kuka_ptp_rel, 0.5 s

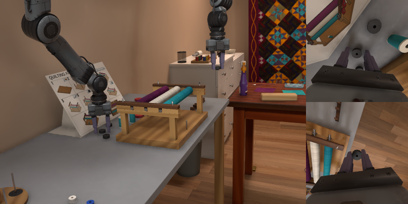R joints -7 98 -74 116 -9 -18 -56, 89 -501 1046, 0 0 -100, -49 -87 0, 28. L joints 17 3 -69 48 -26 -49 -121, 284 7 816, 0 0 -100, -48 -88 0, 45. Torso joints 746. Base. Camera -883 490 1262, 81 -53 -26, -56 -83 -6

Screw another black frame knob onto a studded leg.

R: GRIP(0.5)
L: PTP_REL {A1 0.01, A2 -0.03, A3 -0.02, A4 -0.06, A5 0.02, A6 0.04, A7 -0.01}
L: GRIP(0.0)
